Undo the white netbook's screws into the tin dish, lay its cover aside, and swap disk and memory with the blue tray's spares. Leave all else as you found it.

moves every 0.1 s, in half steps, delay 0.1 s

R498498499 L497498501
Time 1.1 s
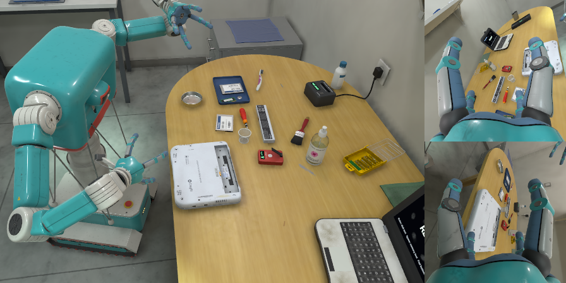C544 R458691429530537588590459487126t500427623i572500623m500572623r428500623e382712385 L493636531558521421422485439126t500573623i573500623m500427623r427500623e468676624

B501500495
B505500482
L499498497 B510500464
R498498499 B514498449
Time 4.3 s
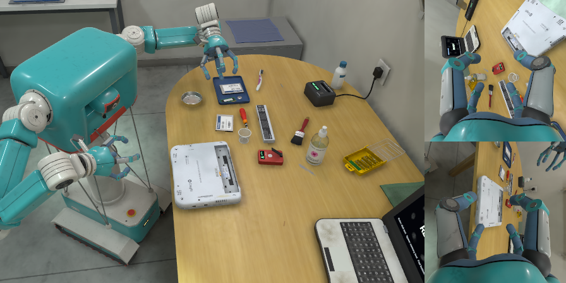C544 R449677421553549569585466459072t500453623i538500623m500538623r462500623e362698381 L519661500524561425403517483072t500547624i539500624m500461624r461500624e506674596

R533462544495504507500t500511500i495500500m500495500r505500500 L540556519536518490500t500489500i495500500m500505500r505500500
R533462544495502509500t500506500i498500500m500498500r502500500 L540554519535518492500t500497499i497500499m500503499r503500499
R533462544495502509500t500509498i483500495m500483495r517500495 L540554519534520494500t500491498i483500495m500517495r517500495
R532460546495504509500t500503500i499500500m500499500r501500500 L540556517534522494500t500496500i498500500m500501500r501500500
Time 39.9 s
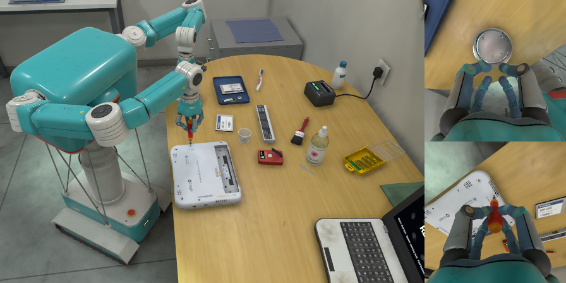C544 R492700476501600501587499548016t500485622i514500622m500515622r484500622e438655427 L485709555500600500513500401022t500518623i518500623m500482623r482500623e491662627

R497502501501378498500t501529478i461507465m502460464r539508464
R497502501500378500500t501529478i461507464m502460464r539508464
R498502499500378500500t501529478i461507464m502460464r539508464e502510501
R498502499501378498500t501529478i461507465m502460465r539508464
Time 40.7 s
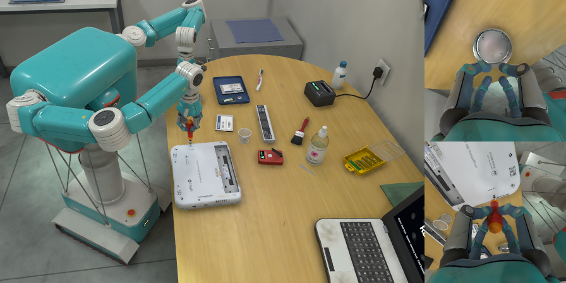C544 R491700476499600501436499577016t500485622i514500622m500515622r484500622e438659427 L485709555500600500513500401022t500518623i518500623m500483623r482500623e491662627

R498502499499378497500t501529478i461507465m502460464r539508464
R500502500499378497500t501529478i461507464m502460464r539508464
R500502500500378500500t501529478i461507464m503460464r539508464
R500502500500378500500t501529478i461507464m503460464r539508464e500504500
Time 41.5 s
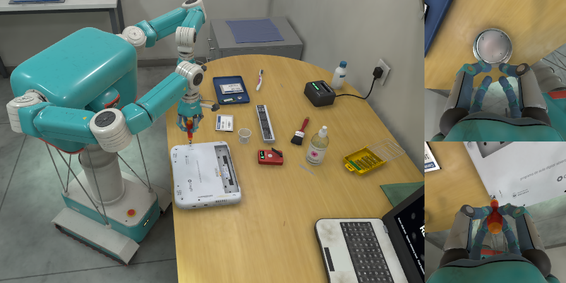C544 R491700475499600499414499449016t500485622i514500622m500515622r484500622e439660427 L485709555500600500513500401022t500518623i518500623m500483623r482500623e491662627

Rt501529478i461507464m503460464r539508464
R499498502t501529478i461507464m503460464r539508464
R500494500t501529478i461507464m503460464r539508464
R500492500502524501500t501529478i461507464m503460464r539508464
R497492501500572500500t501527480i463508468m503462467r537509468
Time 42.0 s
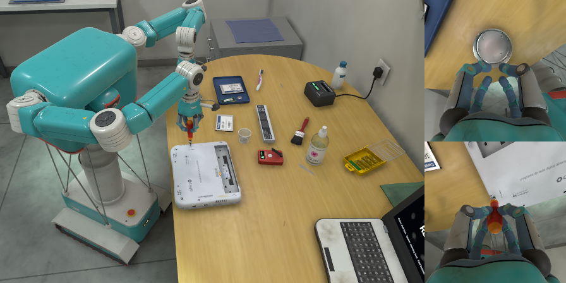C544 R491700475499600499413499450016t500485622i514500622m500515622r484500622e439660427 L485709555500600500513500401022t500518623i518500623m500483623r482500623e491662627

R497494501500606500500t501523485i468508477m503467476r531510477
R499496502500616500500t501524484i468508475m503466474r532509476e500494500
R499498502499618502500t501526482i464507471m503461465r535508472
R499496502499618502500t501529478i462506466m502458459r538508467
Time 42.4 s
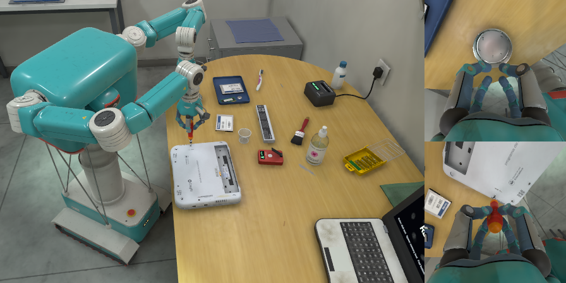C544 R491700475499600500403499523017t500484622i514500622m500515622r484500622e439660427 L485709555500600500513500401022t500518623i518500623m500483623r482500623e491662627

R497498501499620502500t501530476i460506463m502458457r539507464e495490496
R497498501500618500500t501530476i460506463m503460462r539507464
R499496502500618500500t501530477i461506464m503461466r539507465
R499498502499618502500t501530477i461506464m503461465r539507465
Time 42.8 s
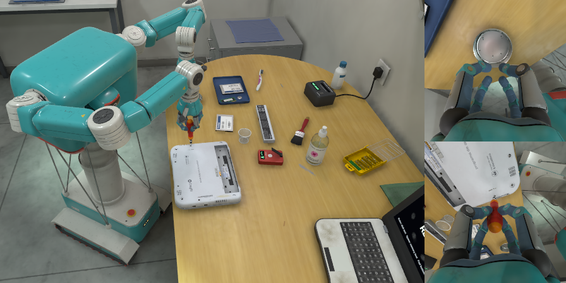C544 R491699475500600501456499590016t500485622i514500622m500515622r484500622e438658427 L485709555500600500513500401022t500518623i518500623m500482623r482500623e491662627

R499498502499620502500t501530477i461506464m503460463r539507465e498488499
R499498502499618502500t501530477i461506464m503460462r539507465
R499496502500618500500t501530477i461506464m503460463r539508465
R500496500500620500500t501530477i461506464m503460464r539508465
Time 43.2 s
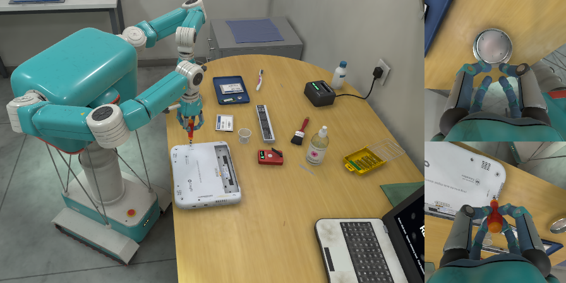C544 R491700475500600501541499591016t500485622i514500622m500515622r484500622e438656427 L485709555500600500513500401022t500518623i518500623m500482623r482500623e491662627

R498496499499620502500t501530477i461506464m503460464r539508465e497486501
R498496499499618502500t501530477i461506464m503460463r539508465
R500496500500618500500t501530477i461506464m503460463r539508465
R500498500500618500500t501530477i461506464m503460463r539508465
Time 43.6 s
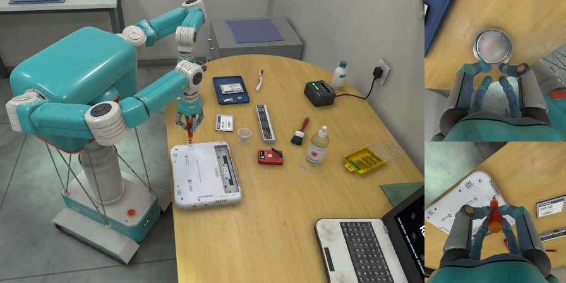C544 R491699475501600500596499526016t500485622i514500622m500515622r484500622e437654427 L485709555500600500513500401022t500518623i518500623m500483623r482500623e491662627

R497498501499618502500t501530477i461506463m503460463r539508465e497484503
R497498501499618502500t501530477i461506463m503460463r539508465
R498496499500620500500t501530477i461506464m503460463r539508465
R498498499500618500500t501529477i461506464m503460463r539508465
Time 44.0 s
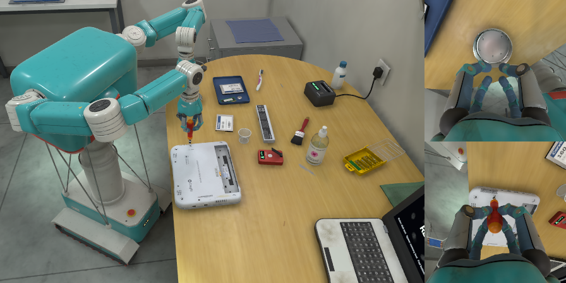C544 R491700475501600500582499443016t500485622i514500622m500515622r484500622e437651427 L485709555500600500513500401022t500518623i518500623m500482623r482500623e491662627

R497496501500618500500t501529477i461506463m503460463r539508465e498482506
R497496501499618502500t501529477i461506463m503460463r539508465
R497496501499620502500t501529477i461506463m503460463r539508465
R497500501500618500500t501529477i461506463m503460463r539508465
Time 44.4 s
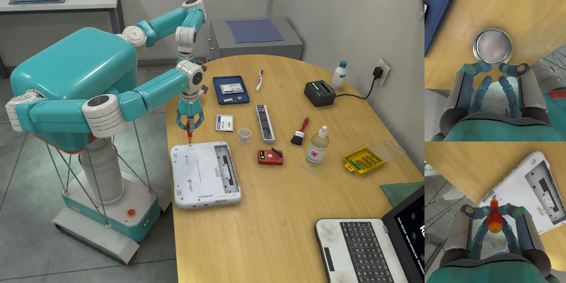C544 R491700475500600499508499400016t500485622i514500622m500515622r484500622e436648428 L485709555500600500513500401022t500518623i518500623m500482623r482500623e491662627

R497502501498590499500t501529477i461507463m503460463r539508465e497488503
R497504501500546500500t501529477i461507463m503460463r539508464
R499506502500486500500t501528479i462507467m503462467r537509468
R500506500500428500500t501523485i468508476m504468477r531510477
